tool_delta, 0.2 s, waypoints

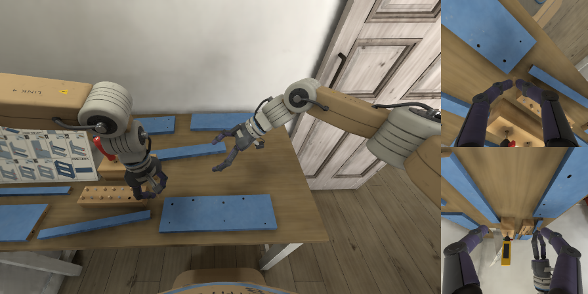R -16 452 368, -71 70 -3, 4 0 -100, 94, tips 0 -56 146, 0 55 146. L -196 495 254, 0 100 -1, -70 -1 -71, 2, tips 0 9 145, 0 -9 146. Base. Camera 589, 0 75 66, 100 0 0

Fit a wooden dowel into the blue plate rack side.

R500500500500500500501t500500500i500500501 L524479524500500500498t500487494i500519490 B500500500
